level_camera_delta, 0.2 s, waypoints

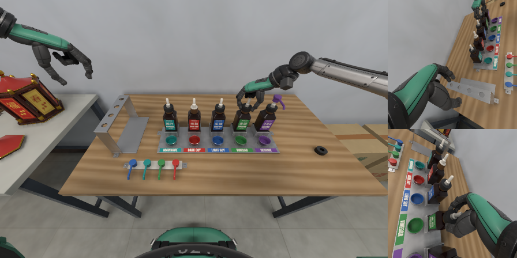R 228 344 448, 0 100 0, -84 0 54, 33, tips 14 23 124, 24 70 125, 5 72 125, -10 40 58, -21 40 53. L -369 186 393, 0 100 0, -73 0 -69, 52, tips 15 -13 124, 23 -80 125, 6 -80 125, -10 -40 66, -22 -39 60. Base. Head 0 41. Camera 520, 0 73 68, 100 0 0

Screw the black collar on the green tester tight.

R502500499500581500486t505537485i498482495m500481493r500500500l500501499 L500501499500500500501t500500500i500500500m500500500r500499500l500500500 B500500500
